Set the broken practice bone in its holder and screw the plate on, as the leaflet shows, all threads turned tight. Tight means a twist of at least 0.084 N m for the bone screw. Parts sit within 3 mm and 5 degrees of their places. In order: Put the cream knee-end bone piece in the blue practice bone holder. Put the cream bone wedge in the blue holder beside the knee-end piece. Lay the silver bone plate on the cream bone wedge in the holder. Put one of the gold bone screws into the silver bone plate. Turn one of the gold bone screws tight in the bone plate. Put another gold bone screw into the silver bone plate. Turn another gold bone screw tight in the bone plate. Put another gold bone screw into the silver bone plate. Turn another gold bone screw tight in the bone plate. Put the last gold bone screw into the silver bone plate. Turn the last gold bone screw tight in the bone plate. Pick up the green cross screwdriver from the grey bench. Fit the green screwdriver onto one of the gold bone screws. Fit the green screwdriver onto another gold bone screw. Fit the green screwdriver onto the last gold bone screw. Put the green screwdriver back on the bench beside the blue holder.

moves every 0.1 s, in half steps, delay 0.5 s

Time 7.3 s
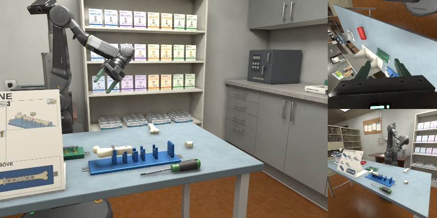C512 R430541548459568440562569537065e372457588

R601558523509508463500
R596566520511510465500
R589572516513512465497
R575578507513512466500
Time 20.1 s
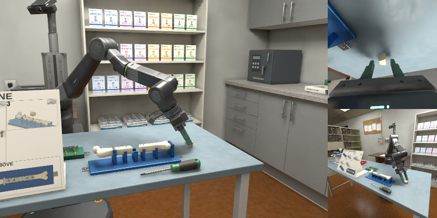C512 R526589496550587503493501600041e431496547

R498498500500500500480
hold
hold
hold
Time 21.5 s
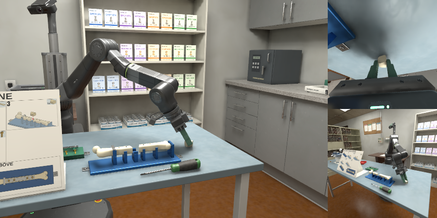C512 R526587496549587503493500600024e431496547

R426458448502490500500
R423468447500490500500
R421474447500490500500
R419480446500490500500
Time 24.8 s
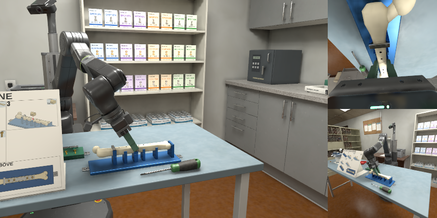C512 R475581458547587517467500594024e406491524

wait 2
R497496503
R493480508
R486464513
R468454531498500502500
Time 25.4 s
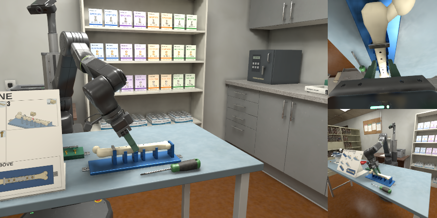C512 R475581458547587517467500594035e406491524

R446452546
R430454554499500504500
R417462552499500504500
R408472548499500504500
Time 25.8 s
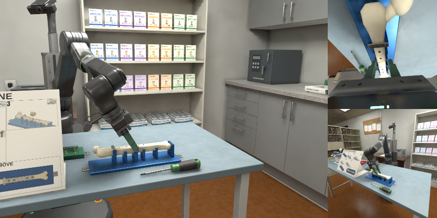C512 R475578459547587517467500594035e405489526

R403478545499498504503
R400484542499498504500
R400488538499500506500
R397496534499500506500
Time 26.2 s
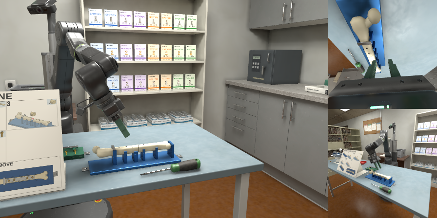C512 R462569469545588516467500594035e395476537

R396502530
R395508526499500504500
R396516522499500506503
R401528513499500506500
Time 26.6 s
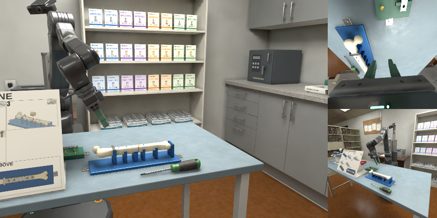C512 R441564478542589515466500594035e382467547

R408540501499498504500
R434554486499498504500
R462562473499500504500
R491554469497500505500
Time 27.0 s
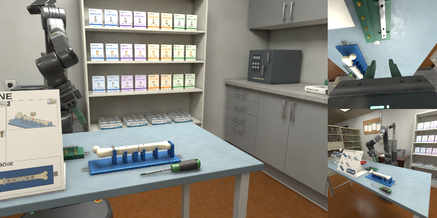C512 R419565485540591514467500594041e373462553

R507538474
R510520488
hold
hold
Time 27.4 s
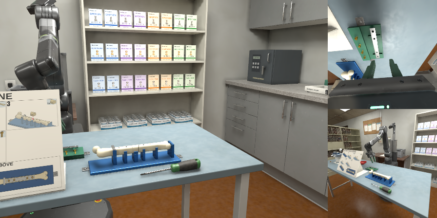C512 R402575483537592514466500594041e371464546

hold
hold
hold
hold
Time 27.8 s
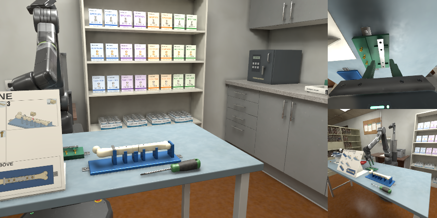C512 R402583478535593513466500594041e373467541

R500500502
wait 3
R500500502
R503504503
R503508503
R503510503500500500496
R503510503
R503510503
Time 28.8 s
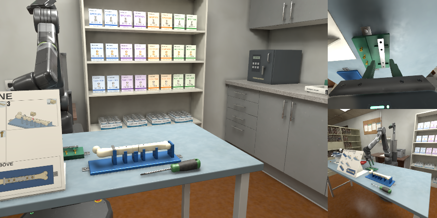C512 R402583479535593513466500594041e373467541

R501510504
R500510502500500500492
R500508502
R502508502
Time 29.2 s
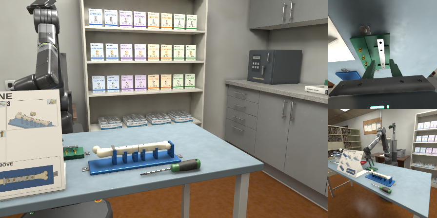C512 R403585479535593513466500594041e373467540

hold
hold
hold
R498498502500500500484
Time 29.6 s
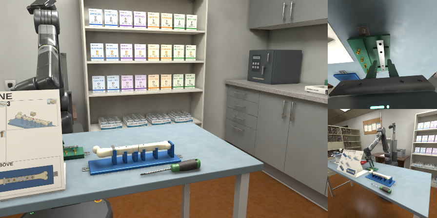C512 R404588479535593513466500594029e374468539

hold
hold
hold
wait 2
R499496504500500500495
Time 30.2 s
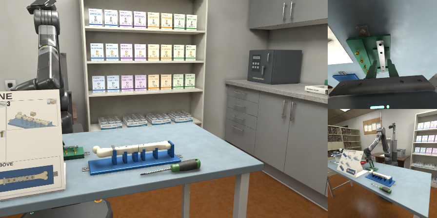C512 R404588479535593513466500594029e374469538

R496480511
R494460520
R505440532
R524430538
R555434527
R582446509
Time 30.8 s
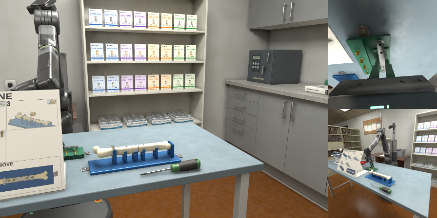C512 R404588479535593513466500594016e374469538

R597460494
R601468483
R601478476
R600484473
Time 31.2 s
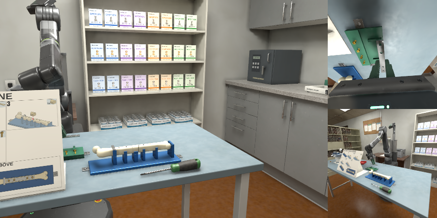C512 R407575486535593513466500594016e372463552

R600490469
R599494465
R598500461
R595504455
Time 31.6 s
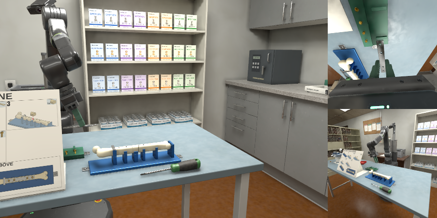C512 R428567484535593513466499594016e380465550

R590510450
R585514449
R573520448
R554524454
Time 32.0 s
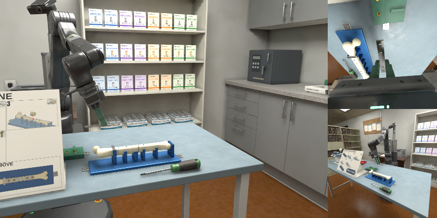C512 R450565476535593513466499594016e392472542

R530524467
R513520483
R501510494
R498502498
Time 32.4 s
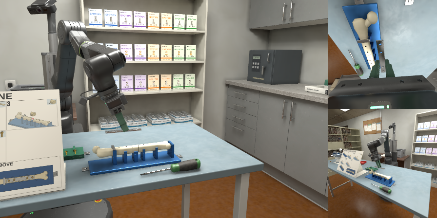C512 R470568465535593513466499594016e405484532

hold
hold
hold
hold
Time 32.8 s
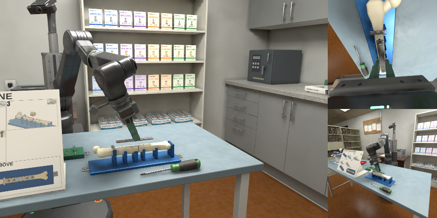C512 R477573459535593513466499594016e409490527

R496496501
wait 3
R498506502
R497512503
R497514503
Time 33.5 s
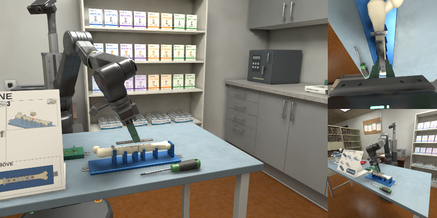C512 R476573459535593513466500594016e409490527

R498512502
R498508502
hold
hold
hold
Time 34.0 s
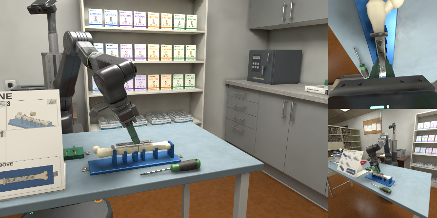C512 R476576459535593513466500594016e409491527

R498496500
hold
R498496500
R498496500
